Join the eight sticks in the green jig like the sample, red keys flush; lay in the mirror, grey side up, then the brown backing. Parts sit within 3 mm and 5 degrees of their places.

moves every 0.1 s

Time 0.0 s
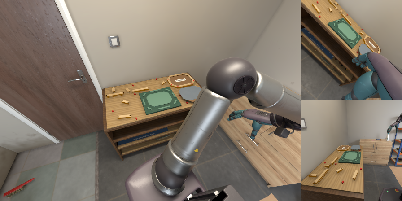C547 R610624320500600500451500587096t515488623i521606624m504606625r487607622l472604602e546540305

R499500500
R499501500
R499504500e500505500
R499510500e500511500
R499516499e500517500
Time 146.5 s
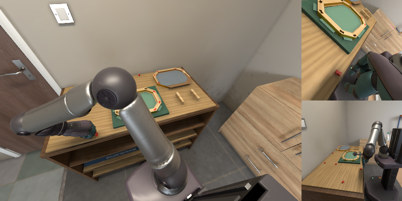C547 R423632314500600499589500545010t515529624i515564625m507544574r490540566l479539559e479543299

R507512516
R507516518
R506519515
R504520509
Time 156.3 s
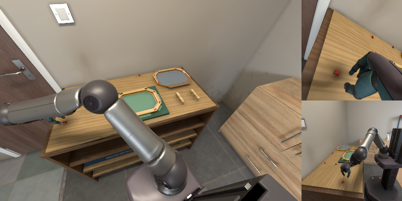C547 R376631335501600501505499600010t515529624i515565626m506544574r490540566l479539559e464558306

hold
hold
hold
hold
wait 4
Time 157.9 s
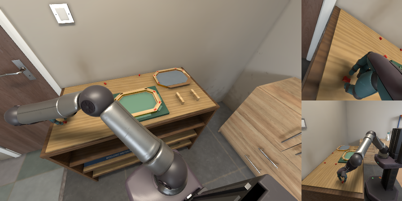C547 R371641341501600500502500600010t515529624i515565626m506544574r490540566l479539559e459564309

hold
hold
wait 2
R501499500t500504501i500494500
hold
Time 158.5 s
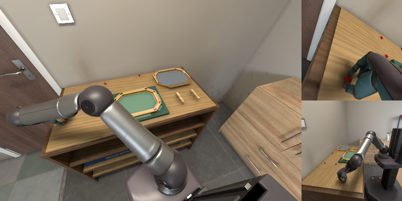C547 R371642341500600500502500600009t515529624i515564626m506544574r490540566l479539559e458564309

R501500500t500505500i501493500
Rt500506500i501493500
Rt500506500i501493500
Rt500505500i501493499
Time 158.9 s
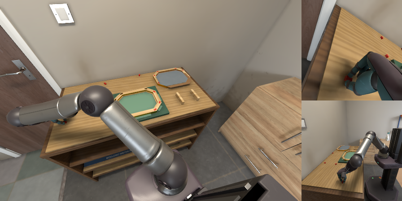C547 R371643341500600500502500600000t515535625i516556627m506544574r490540566l479539559e458565309

Rt500503498
Rt501509496i502490496m500500499r500500499l500500499
Rt501515494i502486494m500500497r500500497l500500497
Rt502516495i502485494
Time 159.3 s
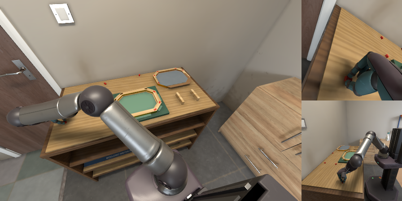C547 R371643341500600500502500600000t515536624i517554626m506544573r490540565l479539558e458565309

R501492499m500500497r500500497l501500497
R501481500m500500497r500500497l501501498
R504467502500499500500m500500497l501501498
R510457506500498500500m500500497r500500497l500500498e515485501
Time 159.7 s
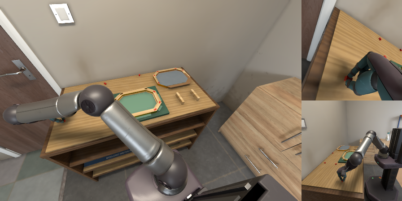C547 R371638341500600500502500600000t515537624i516554626m506544569r490540561l479540555e460563308

R524459515500494500500e529476507
R541473527500490500500m500500497r500501497l500500498e546469513
R555487537500486500500e557465515
R562494541500484500500m500500497r500501498l500501498e562467513
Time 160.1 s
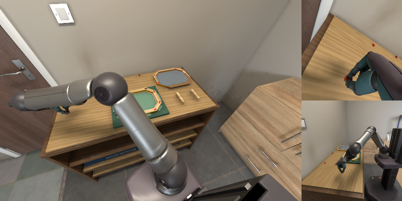C547 R383627349500600500491500600000t515537624i516554626m506544566r490541558l479540553e474553312

R564497542500483500500
R564498542500483500500
R564498542500483500500m500501498r500501499l500501499
R563498542500483500500
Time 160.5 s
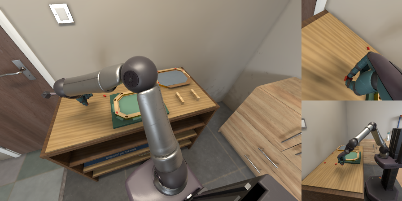C547 R405626364500600500470500596000t515537624i516554626m506544564r490541557l478541551e495543314

R563498542500483500500e552490503
R564498543500484500500r499502499e552495506
R564498543500484500500
R564497543500483501500
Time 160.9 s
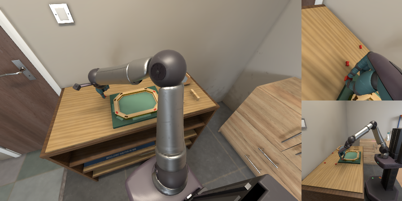C547 R426626379501600500452500588000t515537624i516554626m506545562r490543556l478542551e513540315

R560497540500484501500
R553498536500486500500
R540503527500490500500e537514517
R524511515500494500500e522512515
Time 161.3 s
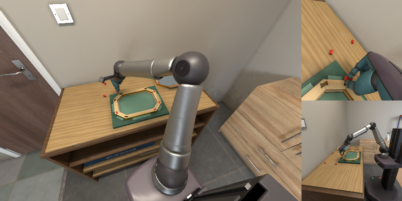C547 R445626392500600500437500578000t515537624i516554626m506545562r490543556l478542551e529544320

R511513506
R503509501
hold
hold
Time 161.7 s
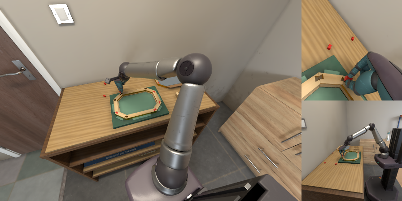C547 R448629394500600500436500576000t515537624i516554626m506545562r490543556l478542551e532546322

hold
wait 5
R499504500501505500500
R498508501501509501500
R498510500501509501500
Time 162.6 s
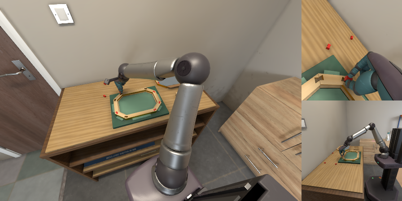C547 R447631394500600500439500580000t515537624i516554626m506545562r490543556l478542551e529545321

R499508500501505501500
R500505500
R501503500
Rt504514495
